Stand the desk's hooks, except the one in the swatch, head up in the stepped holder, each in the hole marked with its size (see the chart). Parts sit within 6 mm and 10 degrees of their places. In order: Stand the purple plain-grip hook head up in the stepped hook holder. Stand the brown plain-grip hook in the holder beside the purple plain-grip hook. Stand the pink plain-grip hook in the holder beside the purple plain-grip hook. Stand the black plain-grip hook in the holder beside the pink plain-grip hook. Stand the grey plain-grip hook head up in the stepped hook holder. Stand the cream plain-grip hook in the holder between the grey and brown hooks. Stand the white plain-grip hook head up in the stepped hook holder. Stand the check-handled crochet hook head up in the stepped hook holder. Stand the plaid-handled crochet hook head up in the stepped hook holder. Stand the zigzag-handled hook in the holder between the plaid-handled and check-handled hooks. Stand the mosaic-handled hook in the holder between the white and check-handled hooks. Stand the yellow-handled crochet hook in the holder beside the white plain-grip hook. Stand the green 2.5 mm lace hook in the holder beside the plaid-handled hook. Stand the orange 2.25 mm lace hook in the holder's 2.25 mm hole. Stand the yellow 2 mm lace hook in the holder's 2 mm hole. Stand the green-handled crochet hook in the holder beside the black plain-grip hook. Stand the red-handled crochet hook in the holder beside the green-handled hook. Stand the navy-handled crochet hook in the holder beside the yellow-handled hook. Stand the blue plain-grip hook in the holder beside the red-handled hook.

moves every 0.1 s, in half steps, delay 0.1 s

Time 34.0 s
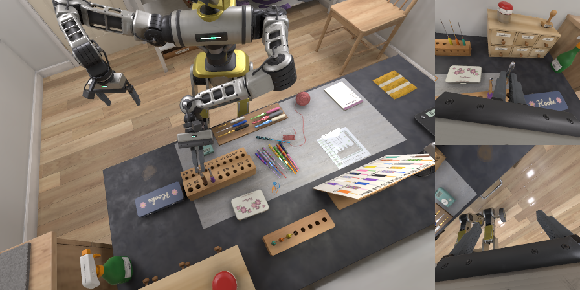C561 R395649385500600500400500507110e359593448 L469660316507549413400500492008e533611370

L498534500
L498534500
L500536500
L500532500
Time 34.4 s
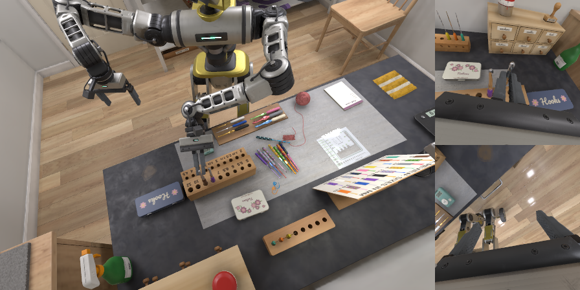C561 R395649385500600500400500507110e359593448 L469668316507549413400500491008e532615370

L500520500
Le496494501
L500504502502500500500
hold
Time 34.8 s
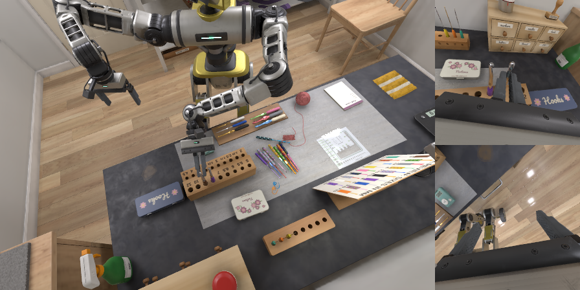C561 R395649385500600500400500507110e359593448 L469671316507548413400500491008e531617370

L500504500502498500510
L500504500502500500509
L500502500502500500500
hold
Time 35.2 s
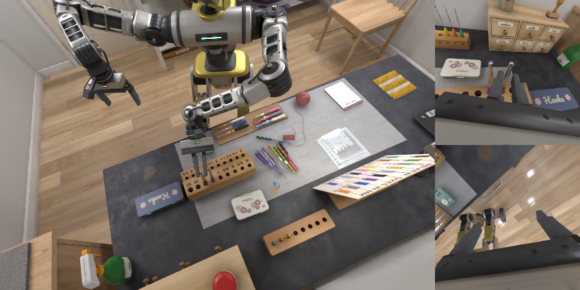C561 R395649385500600500400500507110e359593448 L469671316508549413400500491017e531617370

L500498502
L499490515
L499482533503502497500
L509480549516512490500
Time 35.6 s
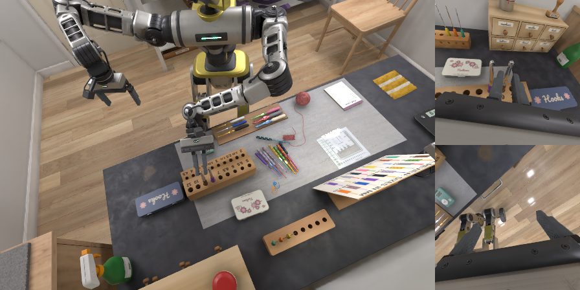C561 R395649385500600500400500507110e359593448 L469671318508549413400500491017e531616370

L521484563532524480500
L536488576541530474500e559452505
L543496589545532471500e561454509
L551504597547532471500e562464511
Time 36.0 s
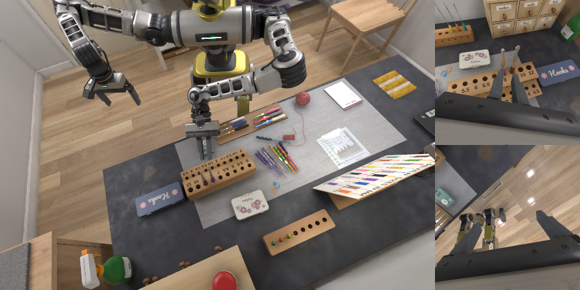C561 R395649385500600500400500507110e359593448 L474667333503567426402515510017e540609370

L558512604547532471497
L565518606547532471500
L568524610547532471500
L570530611547532471500e543500511
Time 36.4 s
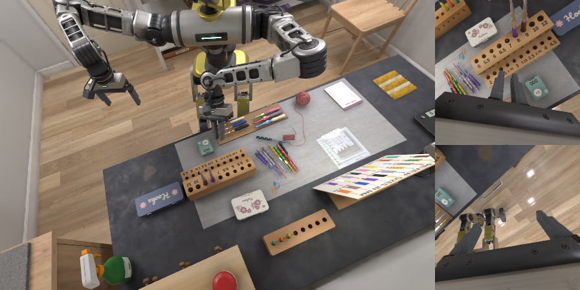C561 R395649385500600500400500507110e359593448 L487670355504587451412527540014e552603372

L572534609547532471500e539502510
L573540604547532471500e532510507
L574544600547532471500
L570548593547532471500
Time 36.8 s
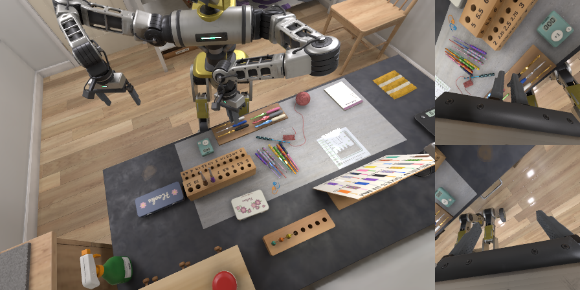C561 R395649385500600500400500507110e359593448 L500676374513596476428526564014e561604374

L567550585547530471500
L562554572547530471500
L555556559545530471500
L545556543537526475500
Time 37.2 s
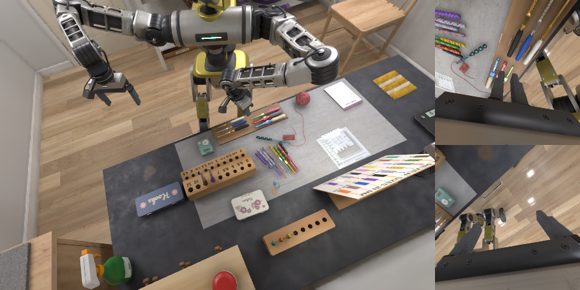C561 R395649385500600500400500507110e359593448 L515688394534594506452511587014e563612374

L535552527527520484500
L522532514514510491500
L507510505505504497500
hold
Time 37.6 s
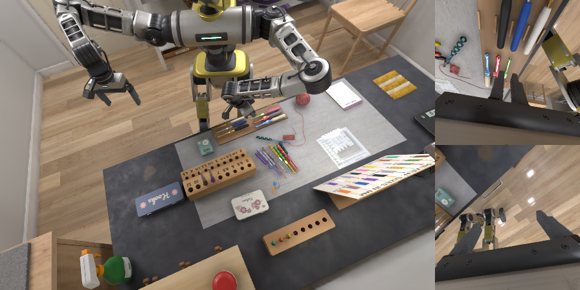C561 R395649385500600500400500507110e359593448 L522696399545588517464501593014e561620372

hold
L513518503498498500500
L525534509498498502500
L531544511
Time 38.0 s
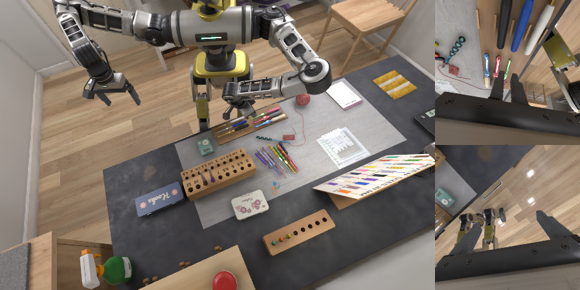C561 R395649385500600500400500507110e359593448 L523699399545588517464501593014e562621373

L527540510
L516526509
hold
L502500500
